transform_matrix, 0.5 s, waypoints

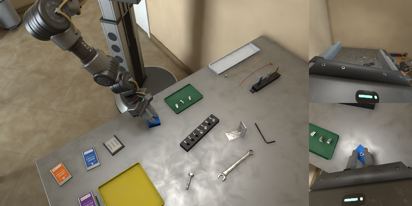R 356 -592 42, 50 1 -87, 2 -100 0, 20. L 423 -103 547, 70 -72 -7, -72 -69 -3, 110. Camera 637 -1060 862, -30 52 -80, 92 38 -9
right matrix: 0.869 0.019 0.495 0.356 0.018 -1.000 0.006 -0.592 0.495 0.004 -0.869 0.042; gripper: 0.020
left matrix: 0.024 -0.718 0.695 0.423 -0.074 -0.695 -0.715 -0.103 0.997 -0.034 -0.070 0.547; gripper: 0.110

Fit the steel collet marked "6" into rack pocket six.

right matrix: 0.869 0.010 0.495 0.355 0.010 -1.000 0.002 -0.593 0.495 0.003 -0.869 0.037; gripper: 0.000
